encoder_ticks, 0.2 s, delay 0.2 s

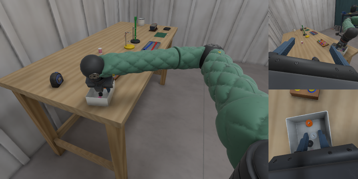R joints 84 46 -86 126 -121 101 107, 690 -175 20, 40 -24 -88, -51 -86 0, 31. L joints 50 33 -15 103 -74 66 -55, 818 184 309, 24 -97 -7, -90 -19 -40, 110. Torso joints 531. Camera 138 -41 452, 69 -38 -62, -48 -88 0
3002,2576,1075,3482,674,3201,3265,31,2622,2426,1880,3216,1210,2804,1425,110,531

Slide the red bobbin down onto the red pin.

3010,2576,1084,3483,687,3209,3261,31,2622,2426,1880,3216,1210,2804,1425,110,531
